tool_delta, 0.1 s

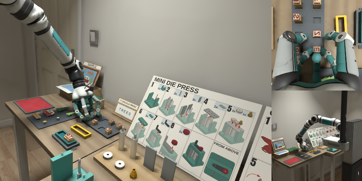R -188 395 755, 41 85 -34, -90 43 0, 42, tips 0 -49 146, 47 -15 147, 11 14 149, 12 -17 93, -17 -6 149. Base. Camera 425, 3 30 95, 99 -11 0

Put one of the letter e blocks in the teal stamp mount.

R506493486500500500485t500500500i500500500m485488490r500500500l516510490 B500500500
